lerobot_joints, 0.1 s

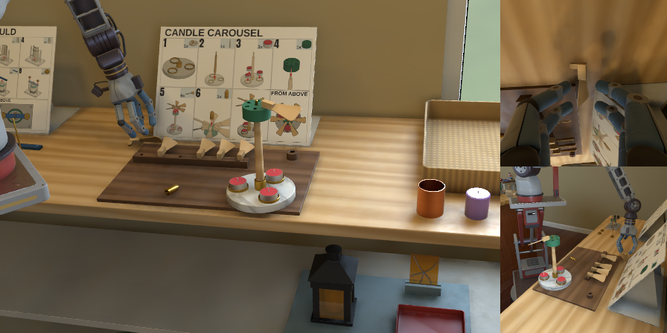R joints -50 68 79 -28 35 29, 618 455 49, 23 -15 -96, 71 71 5, 35, tips 18 -25 146, 18 26 146, -18 25 146, -18 -25 146. Torso joints 599. Base. Camera 59 -1078 731, 44 77 -45, 85 -52 -7
{"j1.pos": -49.6, "j2.pos": 67.7, "j3.pos": 79.1, "j4.pos": -28.3, "j5.pos": 34.7, "j6.pos": 28.7, "grip.pos": 28, "thumb_x.pos": 18.4, "thumb_y.pos": -25.3, "thumb_z.pos": 146.4, "index_x.pos": 18.4, "index_y.pos": 25.6, "index_z.pos": 146.4, "middle_x.pos": -18.4, "middle_y.pos": 25.4, "middle_z.pos": 146.5, "ring_x.pos": -18.4, "ring_y.pos": -25.3, "ring_z.pos": 146.4, "t1.pos": 599.5, "forward.pos": 0.0, "left.pos": 0.0, "turn_left.pos": 0.0}

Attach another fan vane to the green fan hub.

{"j1.pos": -49.5, "j2.pos": 69.7, "j3.pos": 78.0, "j4.pos": -29.0, "j5.pos": 33.8, "j6.pos": 29.3, "grip.pos": 21, "thumb_x.pos": 18.4, "thumb_y.pos": -23.2, "thumb_z.pos": 145.9, "index_x.pos": 18.4, "index_y.pos": 21.9, "index_z.pos": 145.9, "middle_x.pos": -18.4, "middle_y.pos": 22.0, "middle_z.pos": 146.0, "ring_x.pos": -18.4, "ring_y.pos": -22.0, "ring_z.pos": 145.9, "t1.pos": 599.5, "forward.pos": 0.0, "left.pos": 0.0, "turn_left.pos": 0.0}
